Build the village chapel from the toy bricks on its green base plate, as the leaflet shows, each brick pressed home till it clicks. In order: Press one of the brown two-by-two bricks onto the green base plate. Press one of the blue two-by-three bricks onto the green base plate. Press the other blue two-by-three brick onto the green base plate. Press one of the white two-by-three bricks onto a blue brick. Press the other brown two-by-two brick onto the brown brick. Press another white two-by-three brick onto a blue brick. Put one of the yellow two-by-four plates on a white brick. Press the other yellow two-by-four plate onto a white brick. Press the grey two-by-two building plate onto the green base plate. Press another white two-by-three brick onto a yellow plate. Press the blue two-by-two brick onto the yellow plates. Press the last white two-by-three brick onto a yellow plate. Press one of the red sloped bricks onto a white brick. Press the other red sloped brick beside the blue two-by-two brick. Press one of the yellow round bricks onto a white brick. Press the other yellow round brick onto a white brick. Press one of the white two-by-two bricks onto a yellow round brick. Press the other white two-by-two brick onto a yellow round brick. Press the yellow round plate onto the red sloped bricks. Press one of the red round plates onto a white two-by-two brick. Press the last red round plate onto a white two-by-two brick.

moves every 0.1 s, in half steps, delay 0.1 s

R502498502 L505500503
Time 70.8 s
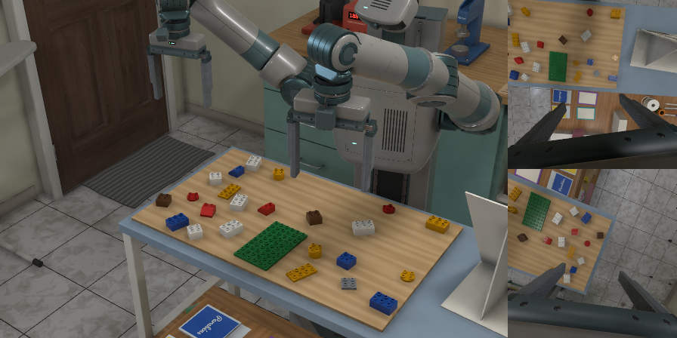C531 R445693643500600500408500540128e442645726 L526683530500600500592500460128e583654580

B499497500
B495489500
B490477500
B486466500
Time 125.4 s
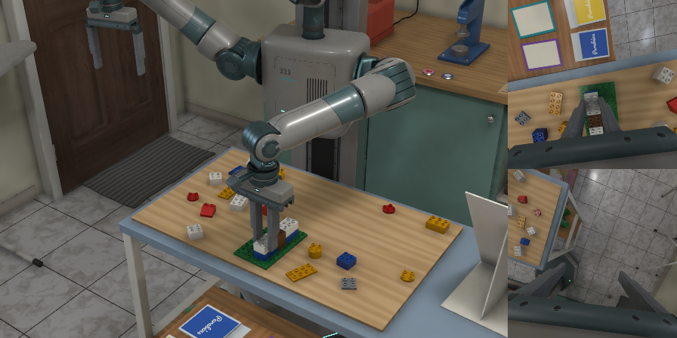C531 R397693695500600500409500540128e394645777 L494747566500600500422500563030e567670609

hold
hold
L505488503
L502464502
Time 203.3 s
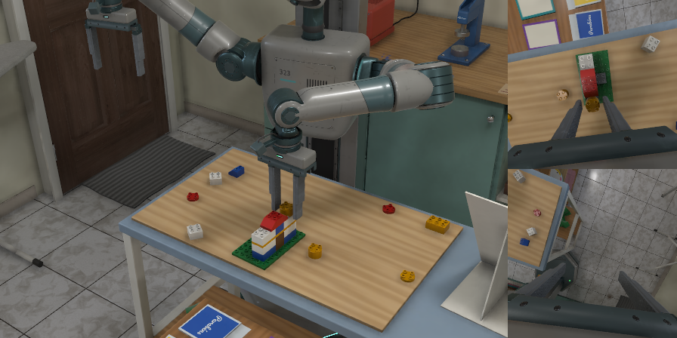C531 R397693694500600500409500540128e394646777 L507737583500600500422500563050e589669608

L503490504e494492503
L502474502
L502452500
L502436502
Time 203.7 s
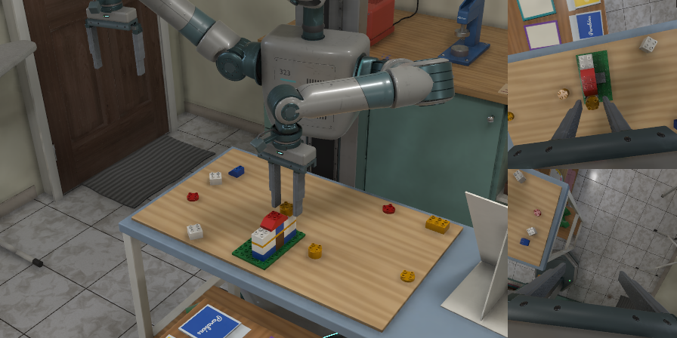C531 R397693695500600500409500540128e394646778 L507734583500600500422500563050e589668609

L508434497500498500500
L528452474500492500500
L553482446500486500500
L566522429500482500500
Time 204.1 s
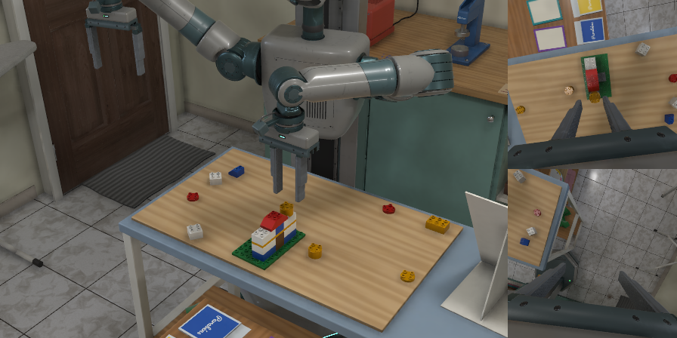C531 R397693695500600500409500540128e394646778 L510724580500600500420500560050e589663611

L563556432500482500500
L551584446500482500500e526544482
L538596458500482500500e522546483
L526590474500484500500
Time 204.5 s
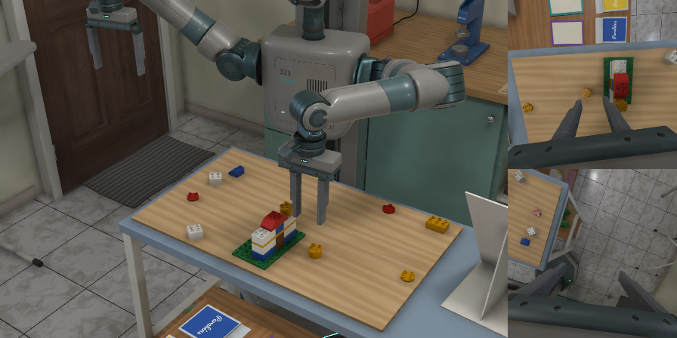C531 R397693695500600500409500540128e394646777 L520735569500600500414500551050e595669608

L516574485498488500500
L509544495498492500500
hold
L502502502
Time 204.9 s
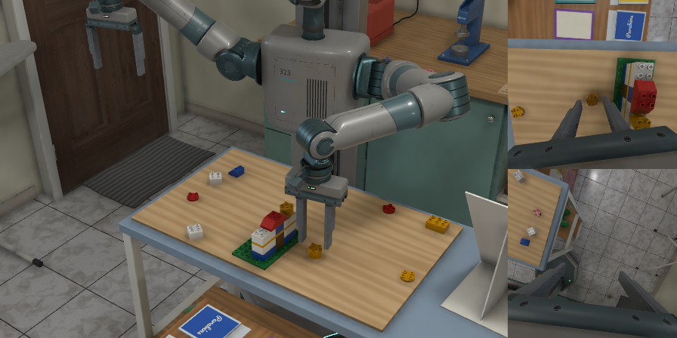C531 R397693695500600500409500540128e394645778 L523747566500600500410500544050e598675606

hold
hold
L502514500500500500494
L502530500500500500490
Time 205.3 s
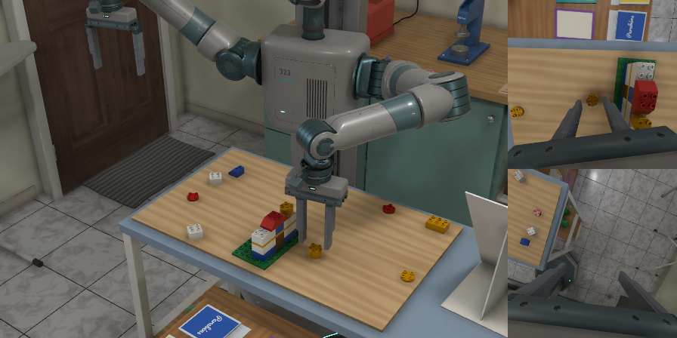C531 R397693695500600500409500540128e394645778 L523747566500600500410500544050e598676606

L502536502
L502528502500500500496
L502516502
L502508502
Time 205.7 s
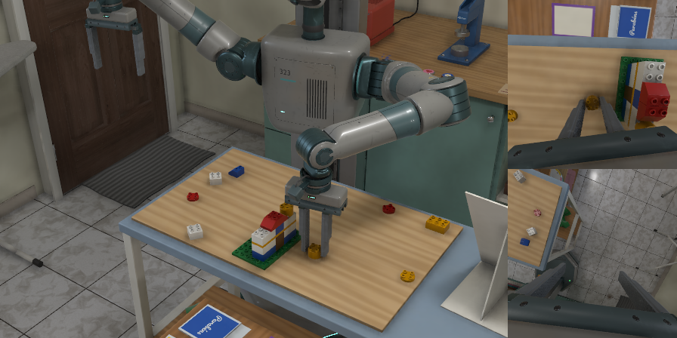C531 R397693695500600500409500540128e394645778 L523753566500600500410500544036e598678605

hold
hold
L502498500500500500497
hold
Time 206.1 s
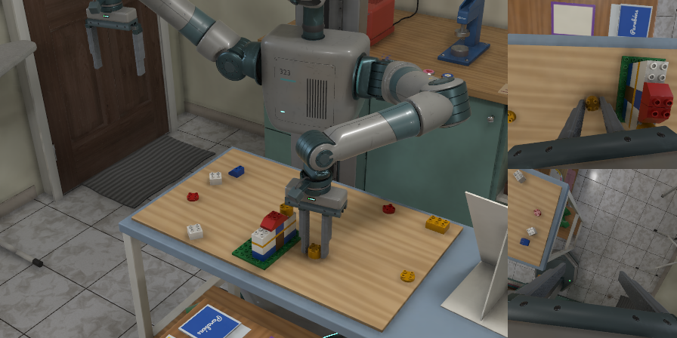C531 R397693695500600500409500540128e394645778 L523754566500600500410500544033e598679605

L500498502500500500497
hold
hold
hold
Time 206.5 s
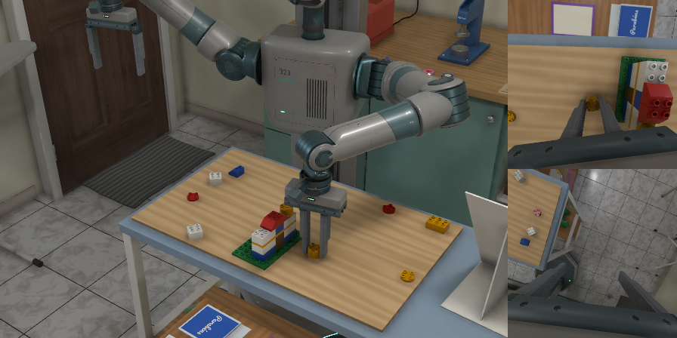C531 R397693695500600500409500540128e394645778 L522754566500600500410500544031e598679605

L502474502500500502490
L500446500500502502490
L492420499500506500490
L480408501500510500500
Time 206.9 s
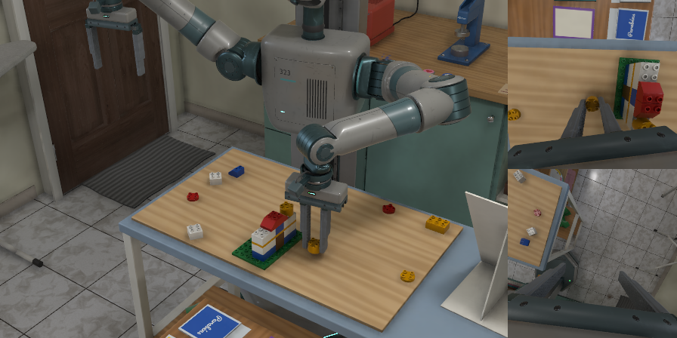C531 R397693695500600500409500540128e394645778 L522748566500600500411500545030e598677606

L464408499500514500500
L447414498500514500500e431462512
L431428496500516500500
L419444496498516498500
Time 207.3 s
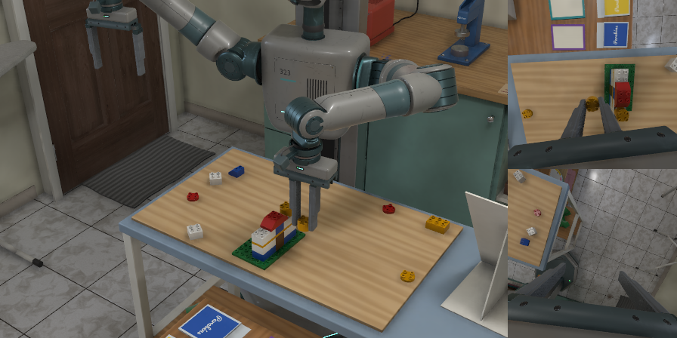C531 R397693695500600500409500540128e394645778 L516734565500600501414499551030e591671607

L408464495498516498500
L406482496498514500500
L419502496500512500500
L439514497498510500500
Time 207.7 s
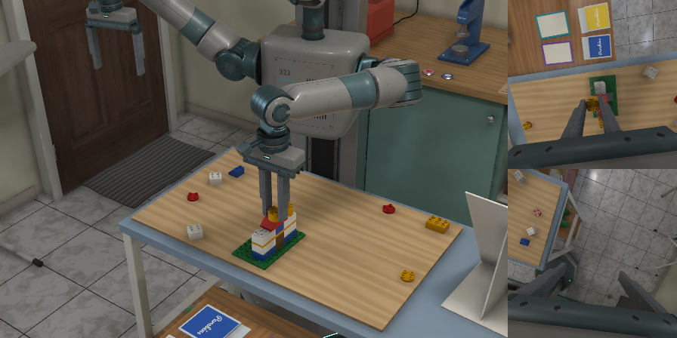C531 R397693695500600500409500540128e394645777 L498726564501600500420500560030e572668609

L467514499
hold
L502500502500500502500
L504498501
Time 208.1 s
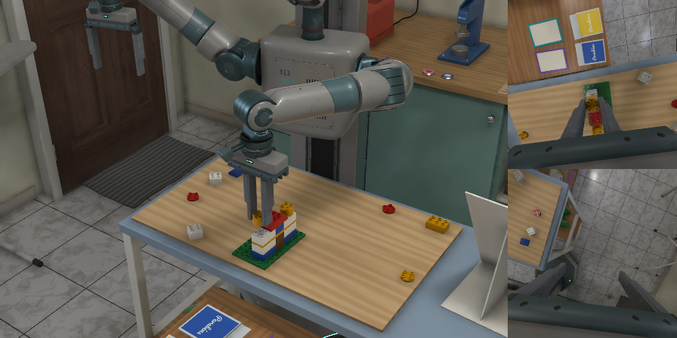C531 R397693695500600500409500540128e394645777 L492728564501600500422501563030e563671610

hold
L502502500
L502516502
L502532502
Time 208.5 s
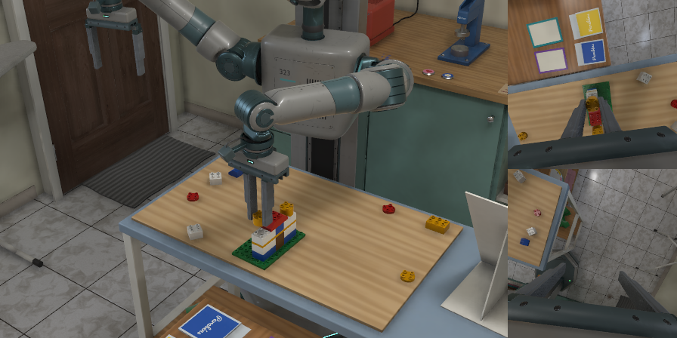C531 R397693695500600500409500540128e394645778 L492729564500600500422500563030e563671610

L505534503
L505524503
L503514504
L503510504
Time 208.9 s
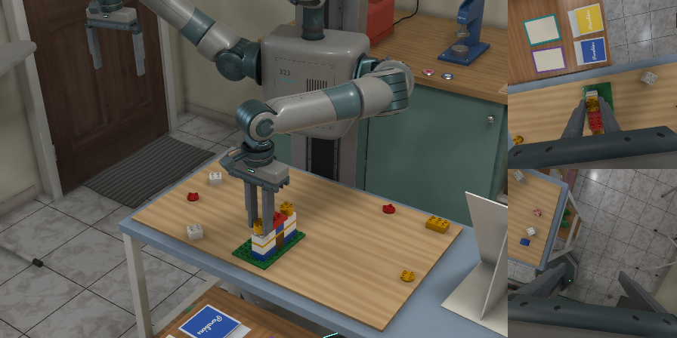C531 R397693695500600500409500540128e394645778 L492734564500600500422500563030e564673609

L501506506
hold
L503500506
L507502503
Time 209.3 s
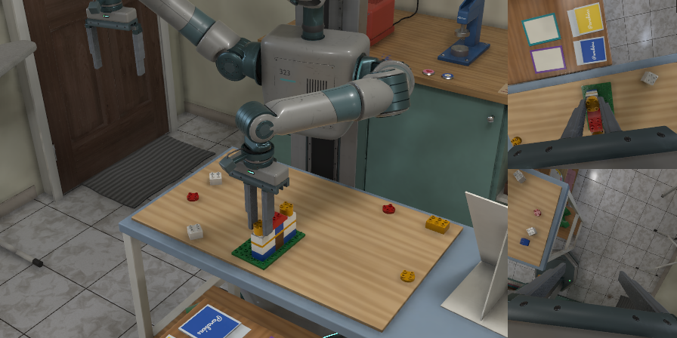C531 R397693695500600500409500540128e394645778 L492735564500600500422500563030e565674608

L508502501
L510502499
L508504501
L504506501
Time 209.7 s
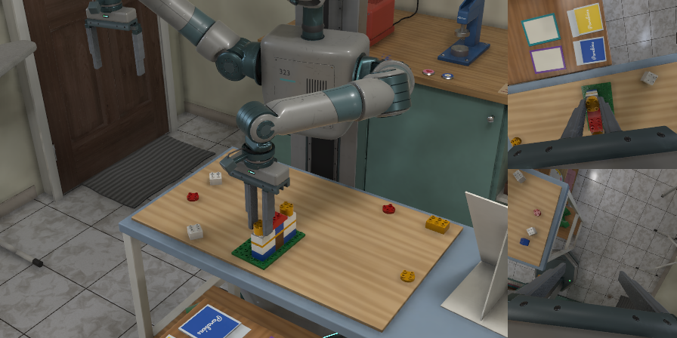C531 R397693695500600500409500540128e394646778 L492735564500600500422500563030e565674608

L502516502
L502526502
L504526501
hold
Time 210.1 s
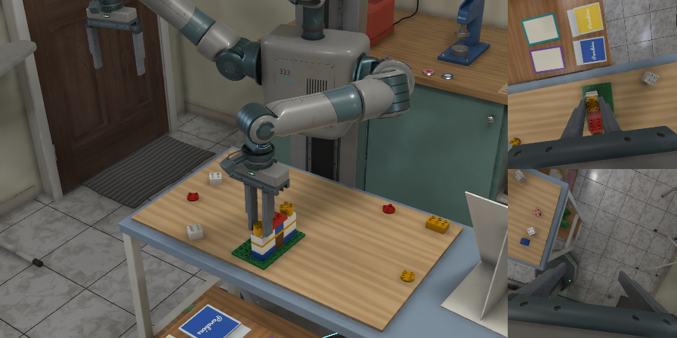C531 R397693695500600500409500540128e394645777 L492736564500600500422500563030e565674608

hold
L504512499
L504504501502500500520
L504502501
L504494501500500500500
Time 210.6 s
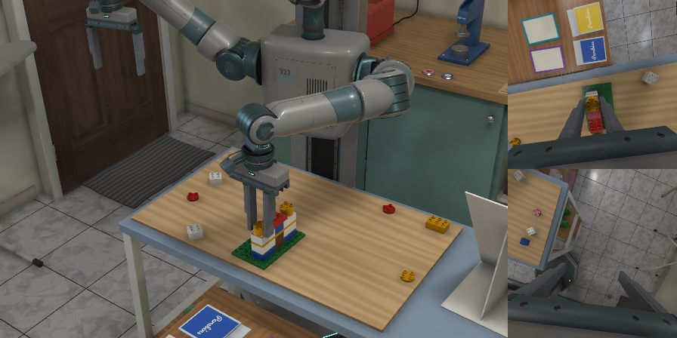C531 R397693695500600500409500540128e394645777 L492736564500600500422500563035e565675608

hold
L503488504
L502464502
L496440503500504500500
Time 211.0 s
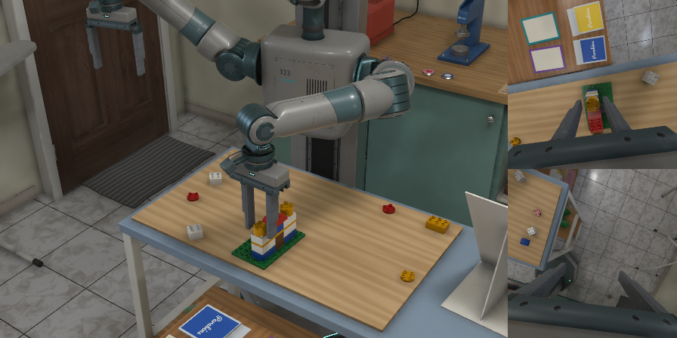C531 R397693695500600500409500540128e394646778 L492736564500600500422500563050e565674608

L463444524500516500500
L426468547500528500500
L400496563500538500500
L393514566500540500500
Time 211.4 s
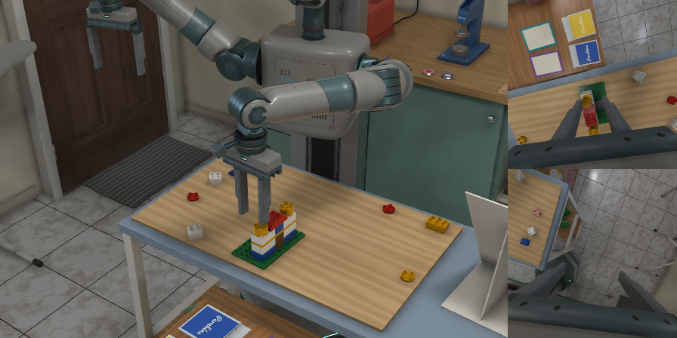C531 R397693695500600500409500540128e394645778 L486728568500600500428500569050e559671611

L394528564500540500500
L398540564500540502500
L406556558500542502500e419534528
L417568553498540502500
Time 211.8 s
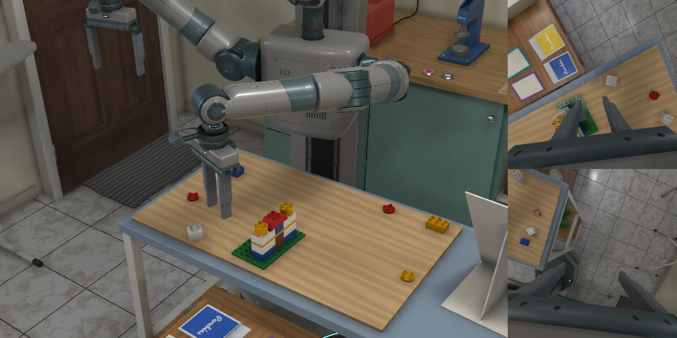C531 R397693695500600500409500540128e394645777 L469731578501600500444500583050e543674616

L437570540498534502500
L458562529500528502500
L482540515
L495518507
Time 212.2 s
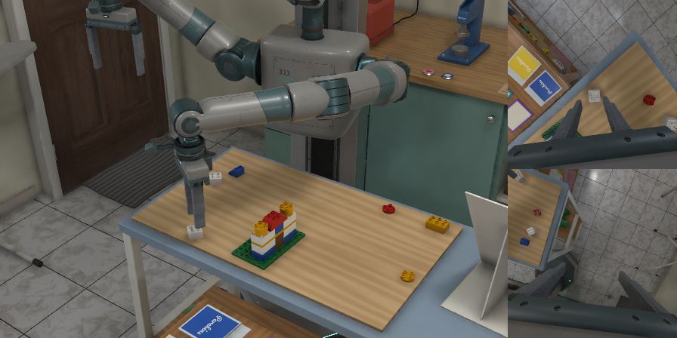C531 R397693695500600500409500540128e394645777 L454743586500600500466500594050e533681619

hold
L502498502
hold
hold
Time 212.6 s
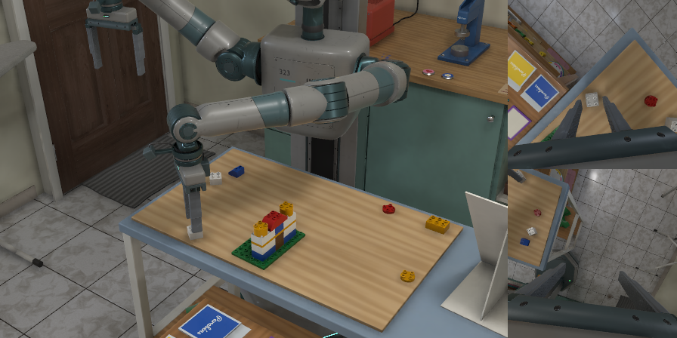C531 R397693695500600500409500540128e394645777 L452747588500600500470500596050e532682619

L502514502500502500500
L502530502
L504536501
L502528500
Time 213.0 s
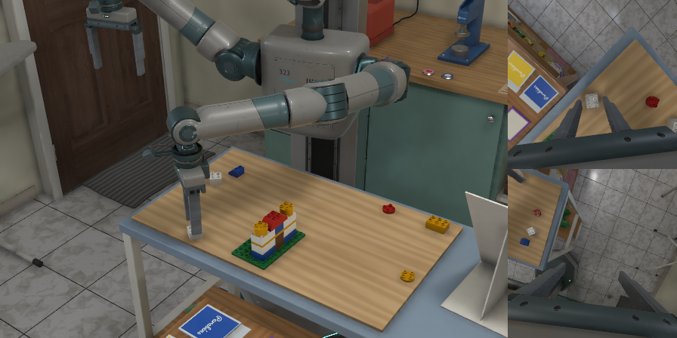C531 R397693695500600500409500540128e394645777 L452749588500600500471500596050e532684618

L502514500
L502508502
L504502501
hold
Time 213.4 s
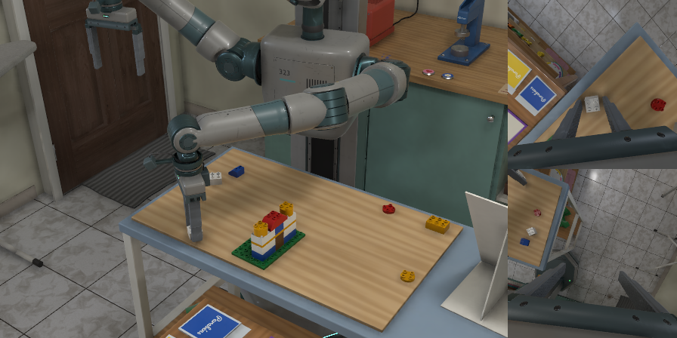C531 R397693695500600500409500540128e394645777 L452753587500600500471500596050e532686618

hold
L502498502498500500468
hold
hold
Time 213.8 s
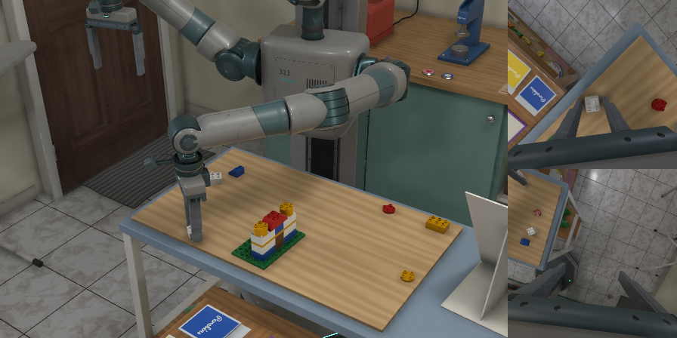C531 R397693695500600500409500540128e394645777 L452754587500600500471500596035e532686617

hold
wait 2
L504482501
L506464501500498500500
L515432494500488500500
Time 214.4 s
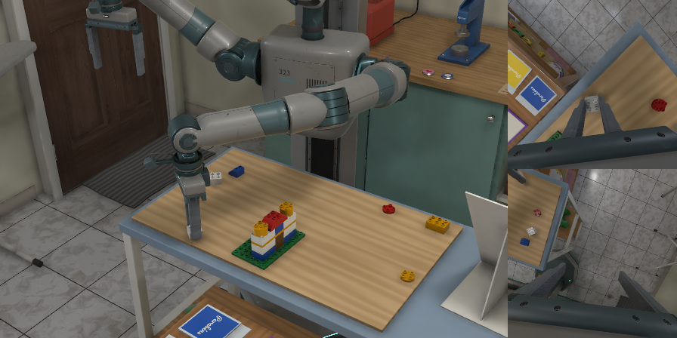C531 R397693695500600500409500540128e394645777 L452754587500600500471500596030e532685617

L528412486500476500500
L547404475500468500500
L564412466500466500500
L577428458500466500500
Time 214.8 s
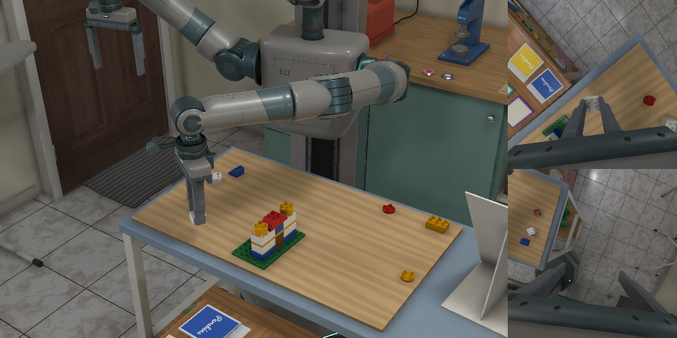C531 R397693695500600500409500540128e394645777 L455742586500600499462500593030e535678618

L586440453500466500500
L592456450502466500500
L597468447500466500500
L599484445500466500500
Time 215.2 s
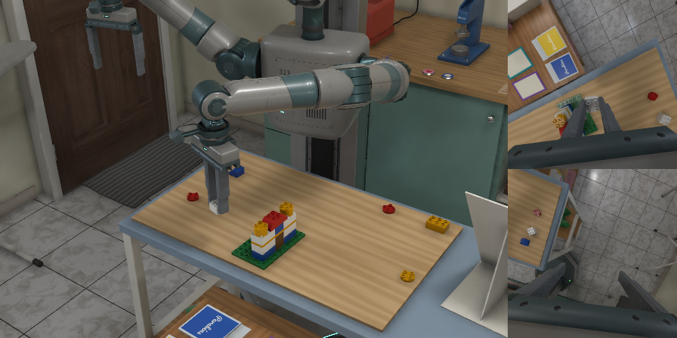C531 R397693695500600500409500540128e394645777 L470728576500600499441500581030e546672615

L599494447500468500500
L584506455500472500500
L566514466500478498500
L538512480500486498500
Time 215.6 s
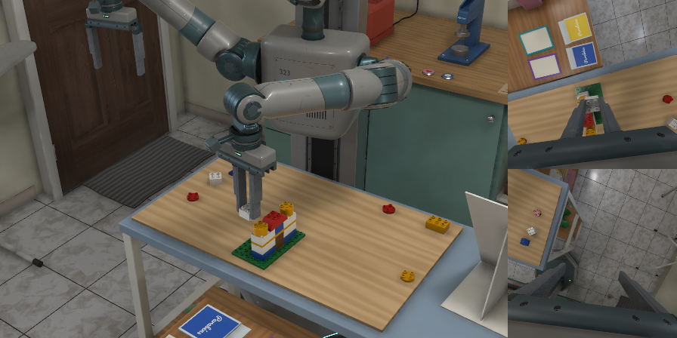C531 R397693695500600500409500540128e394645778 L487727567499600500426500567030e560671611

hold
hold
hold
hold
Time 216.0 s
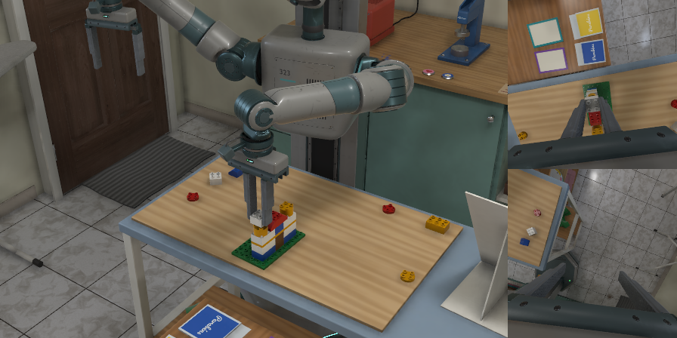C531 R397693695500600500409500540128e394646778 L492729564500600500422501563030e563671610

hold
hold
L502504502
L502508502
L504512501e500502500
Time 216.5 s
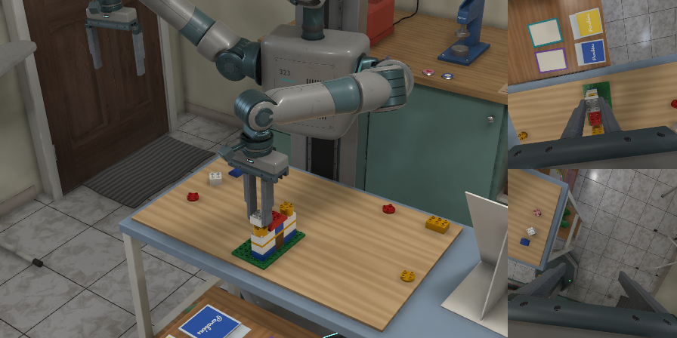C531 R397693695500600500409500540128e394645778 L492729564500600499422501563030e563671610

L504510501
L501506504
hold
L498502502
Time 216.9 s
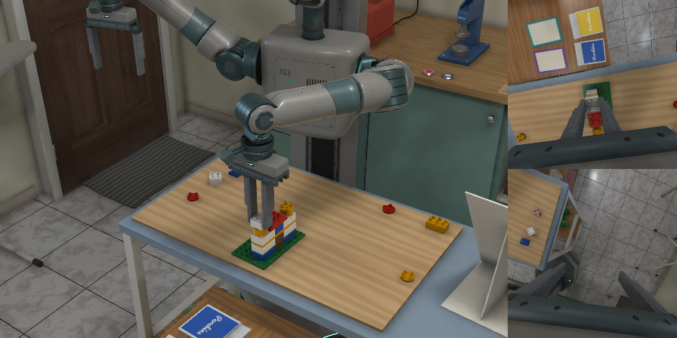C531 R397693695500600500409500540128e394645778 L492731564500600499422501563030e564671610

L500502498
L504502499
L506502499
L507502503
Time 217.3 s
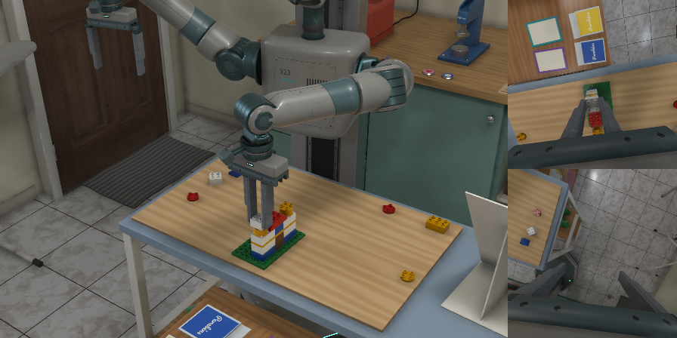C531 R397693695500600500409500540128e394645778 L492731564501600500422501563030e563671610

L505502505
L503502506
L499504506
L501508504
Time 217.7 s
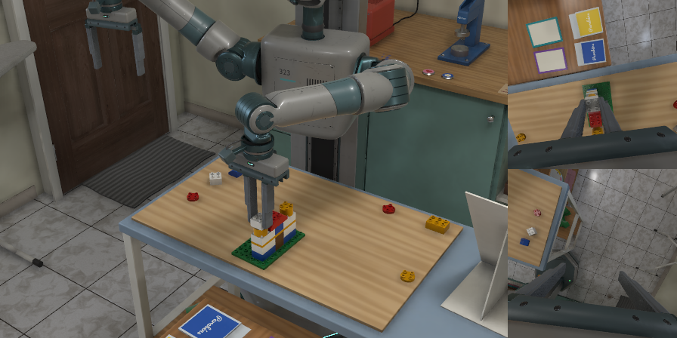C531 R397693695500600500409500540128e394645778 L492731564500600499422501563030e564671610

L502512502
L502520502
L502526502
hold
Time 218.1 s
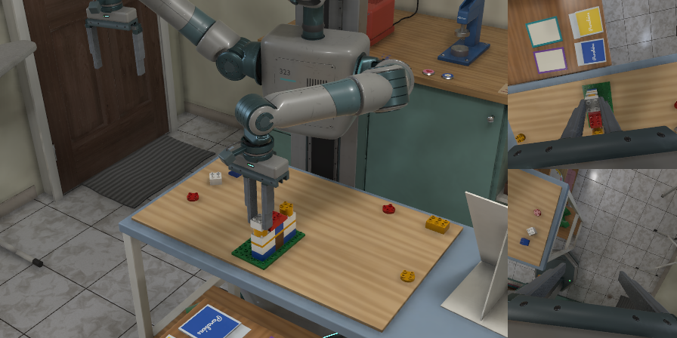C531 R397693695500600500409500540128e394645778 L492731564500600499422501563030e564672609

L502522502
hold
hold
L502512502
L502504502500500500520
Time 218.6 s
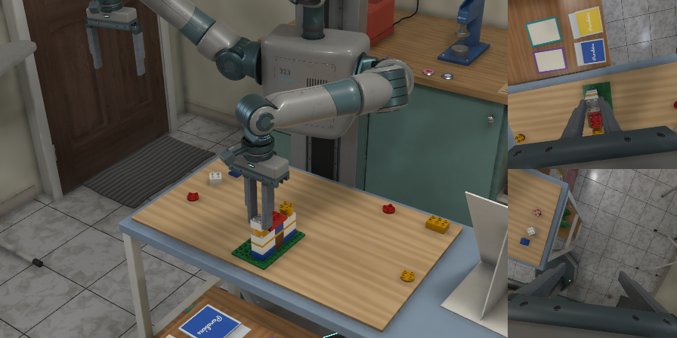C531 R397693695500600500409500540128e394645777 L492731564500600499422500563030e564672609

L502502502
hold
hold
L505488503
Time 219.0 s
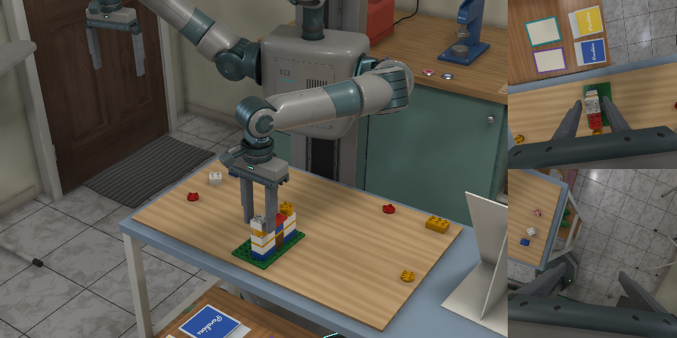C531 R397693695500600500409500540128e394645777 L492732564500600499422500563050e564672609

L502464502
L501438508
L488442542500490500500
L474466581500480500500
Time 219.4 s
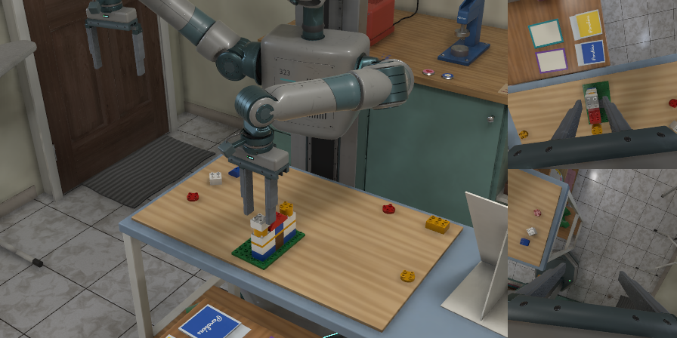C531 R397693695500600500409500540128e394645778 L492727564500600499422500563050e564670610

L466488608500474500500
L462500615502472500500
L462504615502472500500
L461510617502472500500e489472520
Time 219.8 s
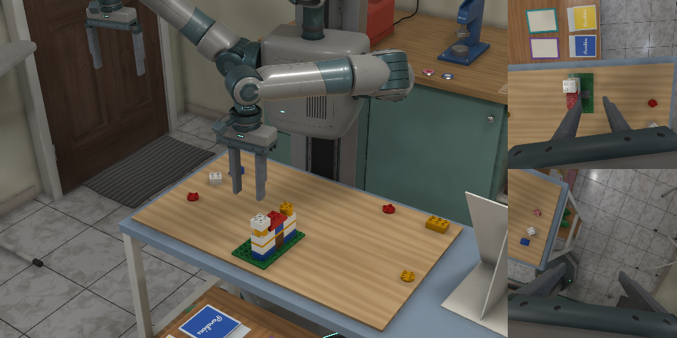C531 R397693695500600500409500540128e394645778 L485723583500600499413501549050e565663613

L461510617500472502500
L463514617502470502500
L462518615502470502500
L462522615502472500500
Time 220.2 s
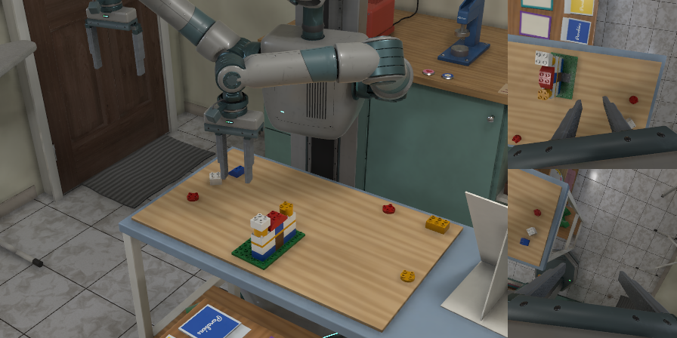C531 R397693695500600500409500540128e394645777 L477725604500600499405500532050e563658617

L462526613502472500500
L462530613502472500500
L464536611502472502500
L465544606500472502500
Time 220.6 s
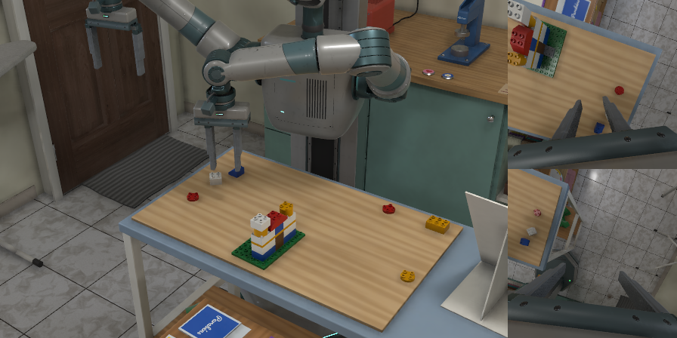C531 R397693695500600500409500540128e394645777 L471730622501600499401501517050e556654621

L467554602500472502500
L470562595502472500500
L477562574502476500500
L485556551502482502500
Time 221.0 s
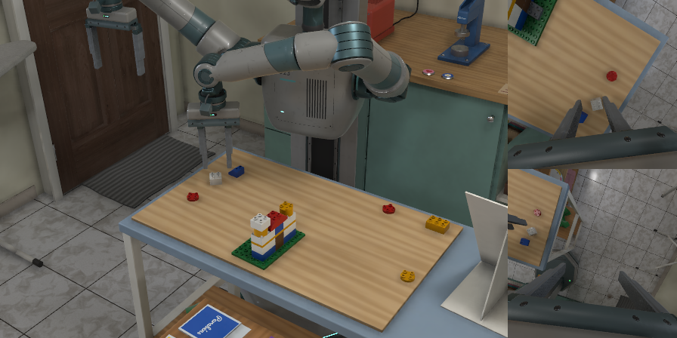C531 R397693695500600500409500540128e394645777 L463741642500600499400500497050e546652626

L494534527500488502500
L500514512
hold
hold
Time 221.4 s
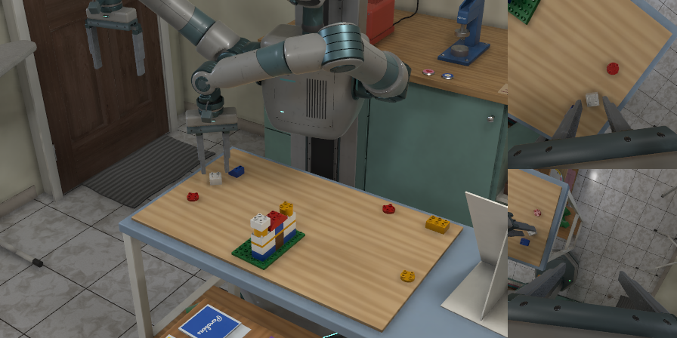C531 R397693695500600500409500540128e394645777 L462747647500600500401500490050e541654628

hold
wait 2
L502514502
L502530500
L502536500
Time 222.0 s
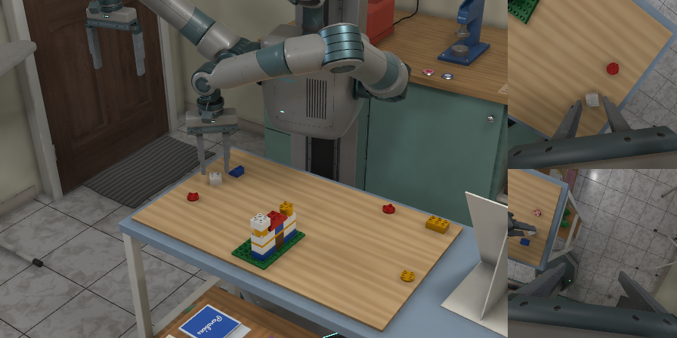C531 R397693695500600500409500540128e394645777 L462747647500600500400500490050e541654628

L502528500
L502516502e492506501
L503508504
hold
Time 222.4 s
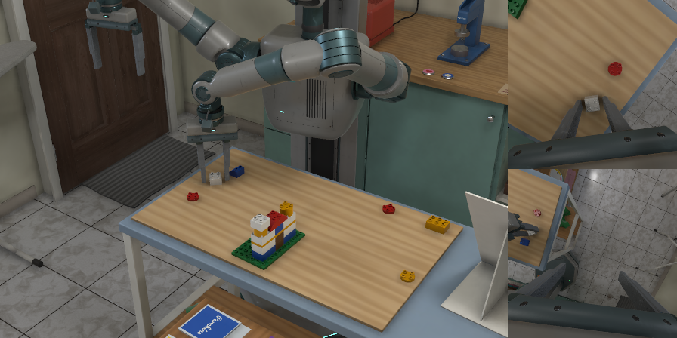C531 R397693695500600500409500540128e394645777 L462753647500600500400500490050e539656627

hold
hold
L502498500500500500468
hold
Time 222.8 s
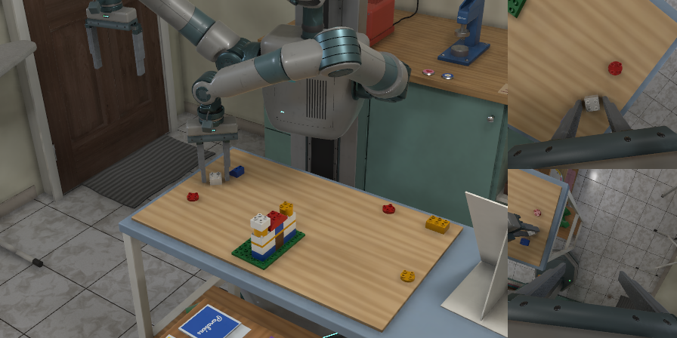C531 R397693695500600500409500540128e394645777 L462754647500600500400500490049e539656627

hold
hold
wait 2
L502484502
L506464497
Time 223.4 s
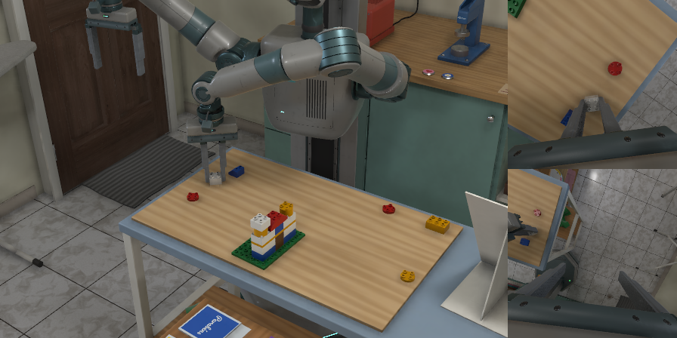C531 R397693695500600500409500540128e394645777 L462754647500600500400500490030e539656627

L517438479500510500500
L534420459500522500500
L551418434500530500500
L561430418500532500500
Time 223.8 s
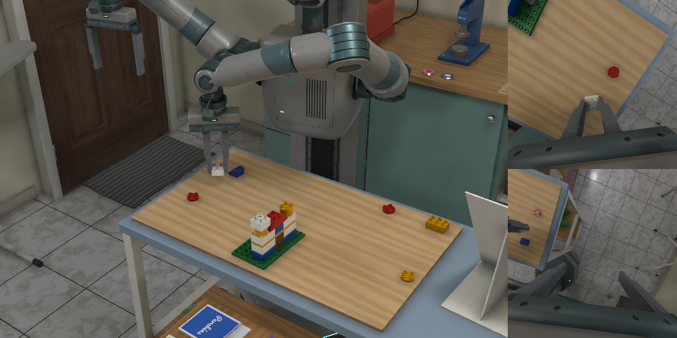C531 R397693695500600500409500540128e394645777 L465743642500600500400500498030e544653627

L565446409500532500500
L569458407500532500500
L571464405500532500500
L572470402500532500500
